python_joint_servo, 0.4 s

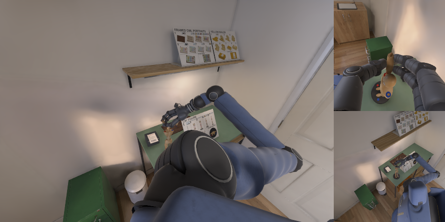R joints -60 31 94 135 -75 21 149, 273 -652 392, 76 23 -61, 37 -92 11, 11, tips 0 -16 177, 15 17 178, -15 18 178. Torso joints 920. Base. Head -72 32. Camera 75 -93 858, 27 -80 -53, -95 -31 0
arm.servo_j([-1.051, 0.548, 1.645, 2.356, -1.307, 0.358, 2.596])
arm.gripper.move(0.011)
arm.move_thumb(0.000, -0.016, 0.177)
arm.move_index(0.015, 0.017, 0.178)
arm.move_middle(-0.015, 0.018, 0.178)
torso.move(0.920)
base.move(0.000, 0.000, 0.000)
head.move(-1.253, 0.558)

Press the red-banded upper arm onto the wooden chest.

arm.servo_j([-1.033, 0.515, 1.592, 2.352, -1.296, 0.334, 2.555])
arm.gripper.move(0.000)
arm.move_thumb(0.000, 0.002, 0.169)
arm.move_index(0.015, 0.004, 0.173)
arm.move_middle(-0.015, 0.004, 0.173)
